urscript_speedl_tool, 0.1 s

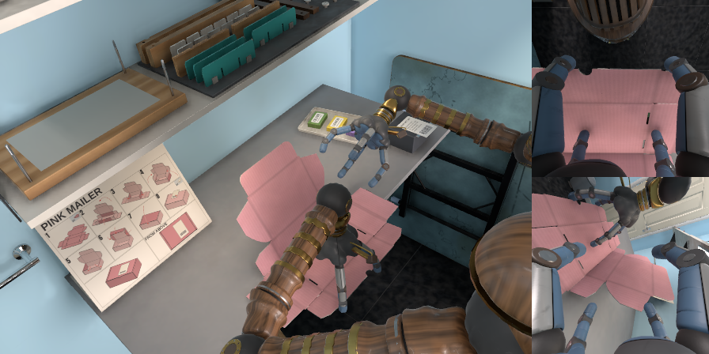R 134 883 989, -65 30 -69, -75 -41 52, 157, tips 0 -91 179, 85 0 179, 0 85 179, -85 0 179. L 65 1021 705, 0 100 0, 3 0 -100, 195, tips 0 109 179, 111 1 178, 4 -108 180, -108 3 180. Base. Camera 1940, -9 67 74, 99 13 0

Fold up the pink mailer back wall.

speedl(in_tool([0.002, -0.046, -0.034, -0.10, -0.27, -0.21]), a=5) # right
rq_move(73) # right
set_thumb([0.000, 0.028, 0.000]) # right
set_index([-0.034, 0.000, 0.000]) # right
set_middle([0.000, -0.034, 0.000]) # right
set_ring([0.034, 0.000, 0.000]) # right
speedl(in_tool([0.000, 0.000, 0.000, 0.00, 0.00, 0.00]), a=5) # left
rq_move(17) # left
set_thumb([0.000, 0.000, 0.000]) # left
set_index([0.000, 0.000, 0.000]) # left
set_middle([0.000, 0.000, 0.000]) # left
set_ring([0.000, 0.000, 0.000]) # left
set_base([0.000, 0.000, 0.00])
